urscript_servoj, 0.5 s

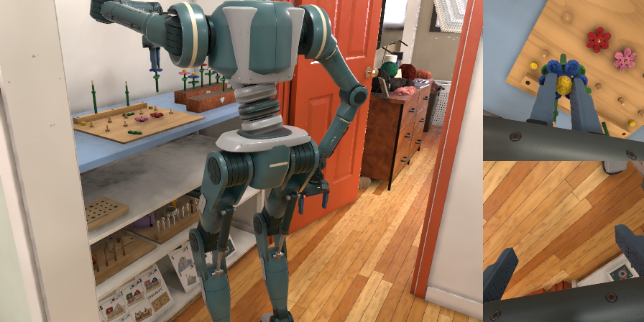R joints 1 48 -82 74 -164 27 -111, 107 -340 502, 0 0 -100, -1 100 0, 110. L joints 107 35 -104 84 -76 87 -83, 524 182 1064, 0 0 -100, -76 65 0, 17. Torso joints 432. Base. Camera -1102 604 1283, 84 -42 -36, -44 -90 1
servoj([0.0225, 0.8437, -1.4233, 1.2851, -2.8558, 0.4678, -1.9355]) # right
rq_move(0) # right
servoj([1.8687, 0.6046, -1.8175, 1.4676, -1.3242, 1.5241, -1.4570]) # left
rq_move(216) # left
set_torso([0.432])
set_base([0.000, 0.000, 0.0000])

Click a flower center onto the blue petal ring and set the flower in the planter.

servoj([0.0224, 0.8410, -1.4234, 1.2805, -2.8558, 0.4661, -1.9358]) # right
servoj([1.8196, 0.3853, -1.7843, 1.3425, -1.3227, 1.5058, -1.5594]) # left
rq_move(254) # left
